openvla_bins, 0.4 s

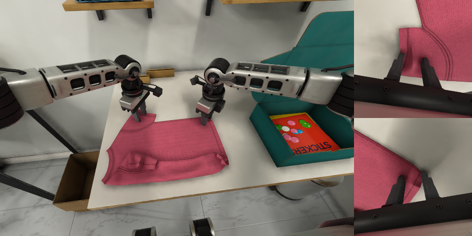R 115 5 587, 0 64 77, 61 -61 51, 33. L -144 -11 600, 0 64 77, -39 71 -59, 34. Base. Head -8 50. Camera 1247, 0 -64 -77

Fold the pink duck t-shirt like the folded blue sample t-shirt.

124 131 125 128 128 128 43 125 132 125 128 128 128 44 128 128 128 128 128
